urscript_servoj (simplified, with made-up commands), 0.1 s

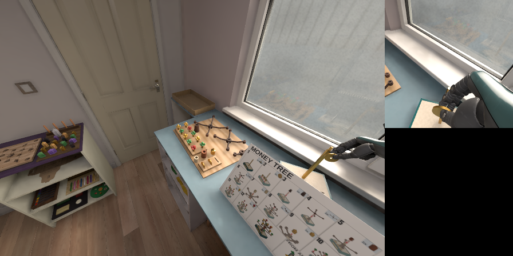R joints 74 74 -64 87 88 -55 35, 610 -383 1173, 12 43 -89, 96 -27 0, 0, tips 15 39 124, 25 52 126, 7 53 125, -10 43 56, -22 41 51. Torso joints 815. Base. Head 19 38. Camera 134 22 1549, 75 26 -61, 33 -94 0
servoj([1.2844, 1.2972, -1.1233, 1.5168, 1.5390, -0.9630, 0.6080])
rq_move(255)
set_thumb([0.015, 0.039, 0.124])
set_index([0.025, 0.052, 0.126])
set_middle([0.007, 0.053, 0.125])
set_ring([-0.010, 0.043, 0.056])
set_little([-0.022, 0.041, 0.051])
set_torso([0.815])
set_base([0.000, 0.000, 0.0000])
set_head([0.3347, 0.6573])

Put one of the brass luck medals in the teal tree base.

servoj([1.1475, 1.3101, -1.1284, 1.4751, 1.6632, -0.8034, 0.4580])
rq_move(254)
set_thumb([0.018, 0.058, 0.116])
set_index([0.022, 0.042, 0.122])
set_middle([0.005, 0.045, 0.121])
set_ring([-0.011, 0.043, 0.056])
set_little([-0.021, 0.041, 0.051])
set_base([0.000, 0.000, 0.0002])
